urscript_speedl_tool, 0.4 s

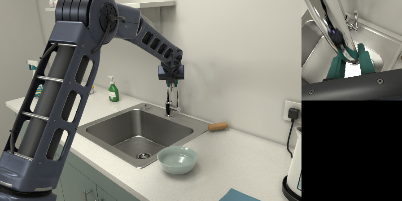R 80 366 1212, 7 74 67, 99 0 -11, 23. Camera 1513, -2 34 94, 100 5 0

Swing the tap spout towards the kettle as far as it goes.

speedl(in_tool([0.012, 0.055, 0.010, 0.00, 0.00, 0.00]), a=5)
rq_move(211)
